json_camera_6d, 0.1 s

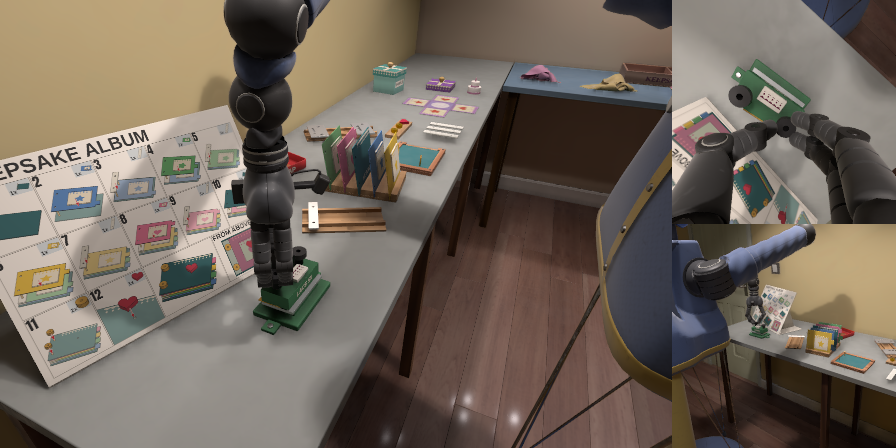R -95 68 664, -1 84 54, 13 53 -84, 16, tips 0 -20 176, 15 18 177, -15 18 178. Base. Camera 509, 1 -84 -54
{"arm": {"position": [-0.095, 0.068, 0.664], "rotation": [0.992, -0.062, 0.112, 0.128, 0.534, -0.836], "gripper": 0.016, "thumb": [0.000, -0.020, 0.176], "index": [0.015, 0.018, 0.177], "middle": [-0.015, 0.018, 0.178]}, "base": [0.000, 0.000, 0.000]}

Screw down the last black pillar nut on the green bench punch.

{"arm": {"position": [-0.093, 0.069, 0.664], "rotation": [0.956, 0.163, -0.246, -0.295, 0.509, -0.808], "gripper": 0.000, "thumb": [0.000, -0.012, 0.173], "index": [0.015, 0.014, 0.176], "middle": [-0.015, 0.012, 0.176]}, "base": [0.000, 0.000, 0.000]}
